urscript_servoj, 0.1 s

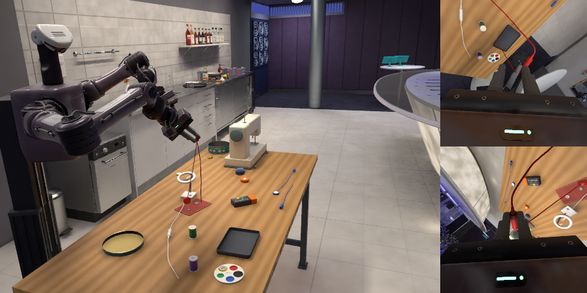R joints 90 56 -75 118 -60 -18 52, 567 -102 1181, 65 39 -65, -73 7 -68, 13. L joints 118 25 -89 110 -71 -1 99, 498 -40 1224, 48 -32 -82, 87 25 42, 30. Torso joints 802. Base. Camera 540 -1390 1531, 9 95 -29, 99 -10 -3
servoj([1.5684, 0.9759, -1.3100, 2.0631, -1.0441, -0.3089, 0.9050]) # right
rq_move(225) # right
servoj([2.0567, 0.4384, -1.5610, 1.9155, -1.2471, -0.0137, 1.7359]) # left
rq_move(186) # left
set_torso([0.802])
set_base([0.000, 0.000, 0.0000])

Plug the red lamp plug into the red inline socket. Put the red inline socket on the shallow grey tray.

servoj([1.5885, 0.8726, -1.3379, 1.9704, -1.1166, -0.4373, 1.1311]) # right
rq_move(255) # right
servoj([2.0895, 0.4450, -1.5788, 1.9269, -1.2338, 0.0109, 1.7485]) # left
set_torso([0.803])
set_base([0.000, 0.000, -0.0001])
